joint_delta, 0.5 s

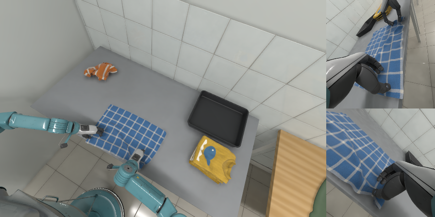R joints 90 47 -84 129 42 -87 82, 502 -153 811, -2 0 -100, 100 0 -2, 26, tips 15 26 124, 21 67 125, 4 68 125. L joints 96 54 -91 122 64 -54 29, 500 139 810, -1 1 -100, -70 71 2, 43, tips 15 -18 124, 21 -76 125, 4 -76 126. Torso joints 166. Base. Camera 406 -290 1692, 45 15 -88, 45 -89 7

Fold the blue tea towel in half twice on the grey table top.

R481499488493466513505501t500499500i500500500m500500500 L482499494495479512502499t500501500i500500500m500499500 B500500500
